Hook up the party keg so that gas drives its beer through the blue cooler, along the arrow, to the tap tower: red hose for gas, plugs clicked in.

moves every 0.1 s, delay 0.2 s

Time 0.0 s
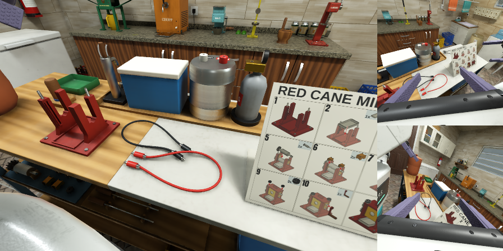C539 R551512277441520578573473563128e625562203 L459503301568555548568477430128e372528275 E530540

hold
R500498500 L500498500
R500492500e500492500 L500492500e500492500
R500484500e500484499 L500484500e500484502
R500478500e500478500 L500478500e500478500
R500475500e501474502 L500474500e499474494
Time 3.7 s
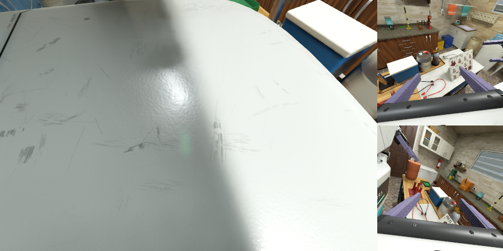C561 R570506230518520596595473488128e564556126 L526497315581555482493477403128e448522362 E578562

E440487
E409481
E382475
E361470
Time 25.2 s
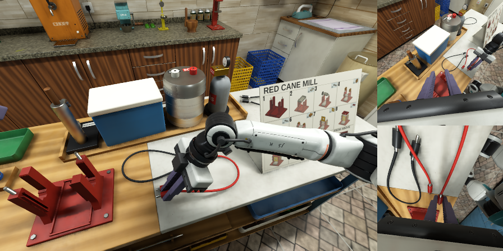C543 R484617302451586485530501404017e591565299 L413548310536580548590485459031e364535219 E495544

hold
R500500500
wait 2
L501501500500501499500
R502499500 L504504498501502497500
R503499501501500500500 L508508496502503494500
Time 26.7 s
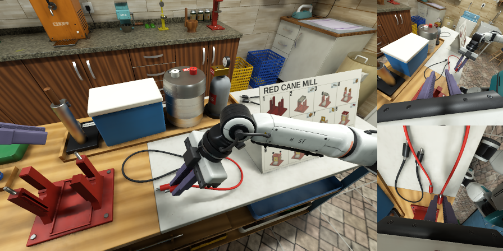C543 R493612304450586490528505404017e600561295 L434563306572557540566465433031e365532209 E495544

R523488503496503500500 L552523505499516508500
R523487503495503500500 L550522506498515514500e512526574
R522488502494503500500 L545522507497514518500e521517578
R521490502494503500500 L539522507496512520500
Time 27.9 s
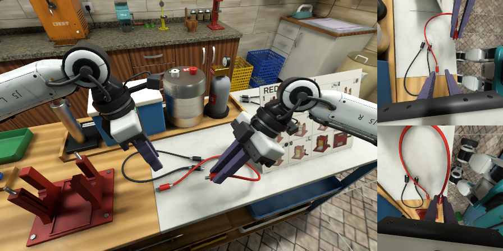C543 R520600306449583479516486402017e620553282 L481596312519598493537486408031e404542288 E495544

R514504497 L500534500500507522500
R512503498499500500500 L498528500501506518500
R508502498499501500500 L498520499501504513500
R505502499 L499512499500502507500e515498503
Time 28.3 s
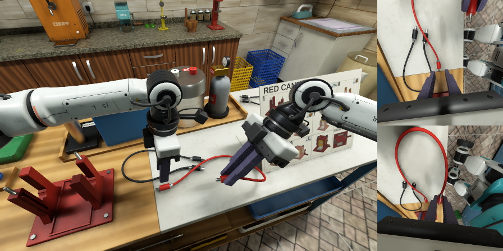C543 R527601305449583477516482403017e623553277 L482612313482598491530497405031e424543296 E495544

R502502499 L499506499500501503500e508493502
hold
L501500500
hold
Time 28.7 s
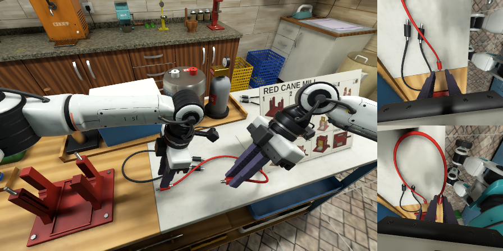C543 R529602304448582476515481403017e624553276 L481616312471595492528500404031e429542297 E495544

hold
L500500500
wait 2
L500504500
L500509500
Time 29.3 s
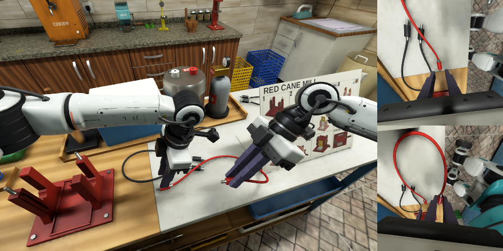C543 R529602304448582476515481403017e624553276 L481616312472596492528500404031e429542297 E495544

L499516501
L499522501500499501500
L500522500
L501518500
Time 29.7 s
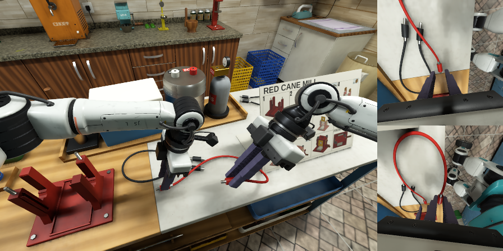C543 R529602304448582476515481403017e624553276 L481623313471595491528500404031e430545297 E495544

L500512500
L500508500
hold
hold
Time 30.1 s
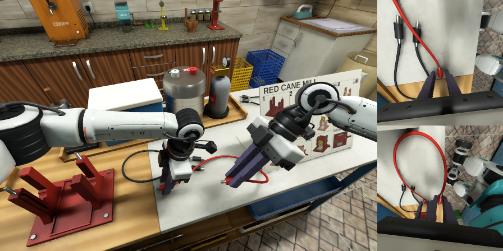C543 R529602304448582476515481403017e624553276 L481629313471595491529500404031e431549296 E495544

hold
L500501500
L500503500
L500504500
L500504500
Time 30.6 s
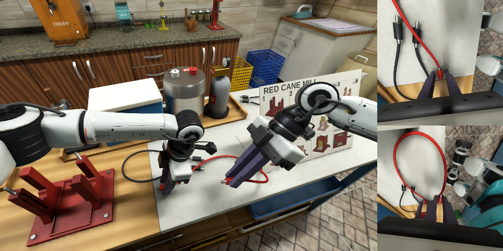C543 R529602304448582476515481403017e624553276 L481630313471595492529500404031e431549296 E495544

L500505500
L500500500
hold
hold
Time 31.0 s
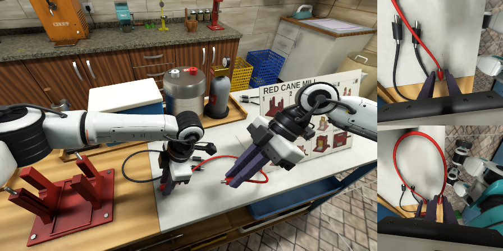C543 R529602304448582476515482403017e624553276 L481630313471595491529500404031e431549297 E495544

hold
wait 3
L500499500500500500468
hold
hold
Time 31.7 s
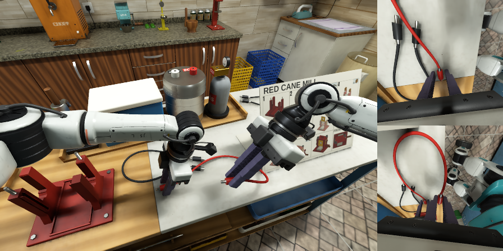C543 R529602304448582476515481403017e624553276 L481630313471595492529500404031e431549296 E495544

hold
hold
hold
hold
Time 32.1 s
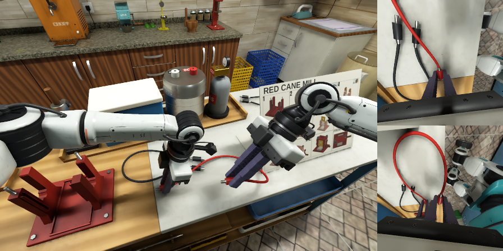C543 R529602304448582476515481403017e624553276 L481630313471595492529500404017e431549296 E495544

hold
L500499500
L500495500
L500488500
L500477500
L500468500
L500473500
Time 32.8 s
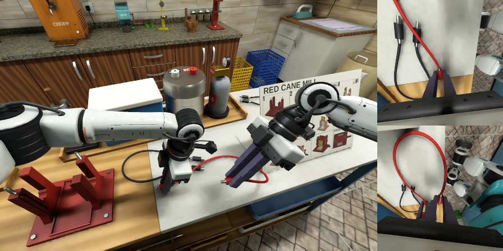C543 R529602304448582476515481403017e624553276 L481626312471595492528500404017e430546297 E495544

L500484500
L500493500
hold
L500500500
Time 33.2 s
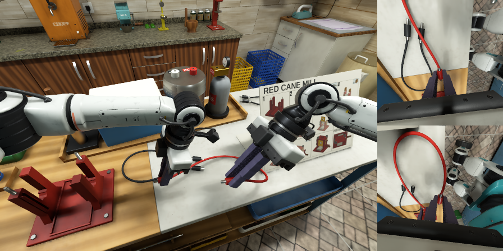C543 R529602304448582476515481403017e624553276 L481616313471595492529500404017e429542297 E495544

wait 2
R499500501501500500500 L500498501501500499500
R498501503503499499500 L499495503502499498500
R495501507507497497500 L498487508505497495500
R492500512512495495500 L497478513509495492500
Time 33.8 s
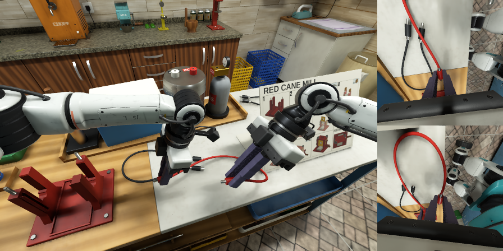C543 R528602305449583477515483403017e624553277 L481615313472596493529501404017e428541297 E495544

R490498520517493493500 L497469518513494489500
R489494527520492492500 L497463521515492487500
R489488532521491491500 L498460522515491487500
R490483537522489490500 L500460522514491487500
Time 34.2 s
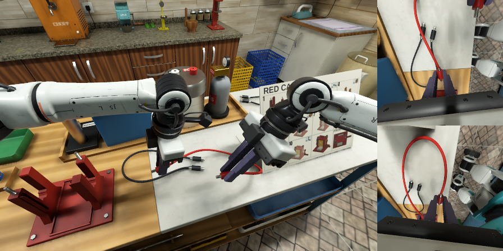C543 R525602312457590491523501403017e618552284 L480604319486599507537512408017e416535294 E495544

R492478541521489489500 L503460522514490488500
R494473544520489489500 L504460522513490488500
R496469547520488489500 L505462522512490488500
R497466549519487489500 L505464520510490489500
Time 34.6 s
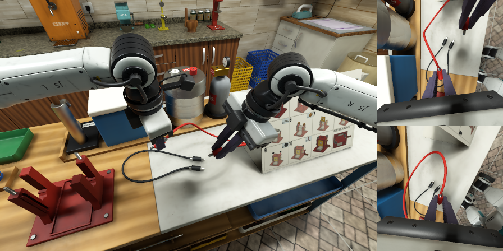C543 R521594328471595515541526413017e607546295 L480586329502596527553522418017e407529289 E495544

R499465550519487488500 L506465519509490490500
R501465551518487488500e482476511 L507466519509491490500e500495499
R502465551517487487500 L507469519508491491500e498492498
R503466550517487487500 L506471519507491491500
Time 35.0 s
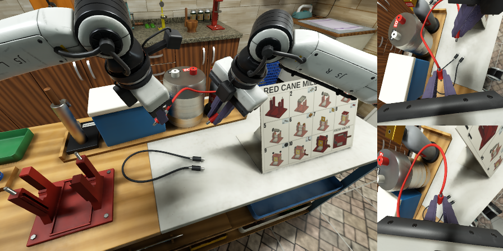C543 R519579350482591537563539433017e598537301 L483570338512590543569524431017e404526288 E495544

R505469549517487487500 L506473517507492491500
R506471550516486486500 L505475516506492491500
R506475548516486485500 L503475517505492492500
R507480546516486486500 L502476517504492492500
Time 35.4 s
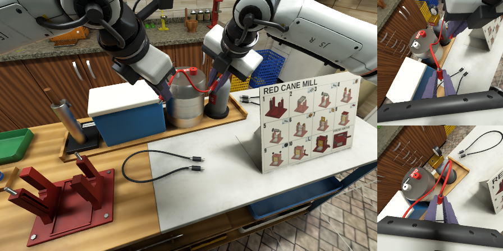C543 R521564372491583555582538457017e591529304 L485558346517583554580520444017e405523287 E495544

R509485543516486485500 L501479517504493492500
R510490541516486484500 L500481517503493492500
R509498537516486484500 L497483516502493492500
R508505532515486485500 L496485515502494492500
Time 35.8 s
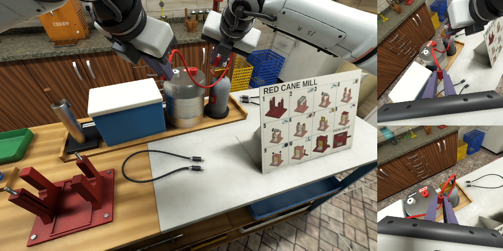C543 R524556392495569572596524484017e589527304 L486548353520577560588512454017e406521287 E495544

R508508525512489488500 L495489513502495493500
R506508518509492491500 L496492509501496495500
R503506510506495495500 L497495505501497497500
R502503504503497497500 L499498503
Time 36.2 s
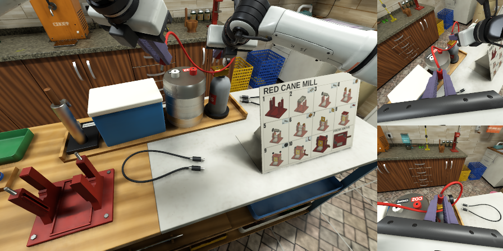C543 R528557405494555583600504504017e591531304 L484542360523573564593503462017e405521287 E495544

L499500501500500499500
R500501500
R500501500
hold
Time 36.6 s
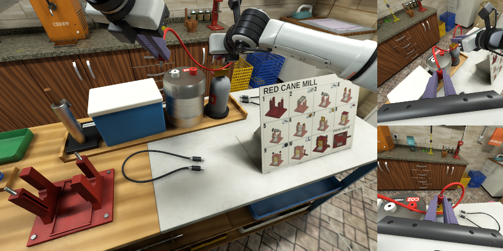C543 R528558407493552585600500509017e592532304 L483541361524572565593501464017e405522287 E495544

hold
R500501501
R500504501
R500506501
R500506501
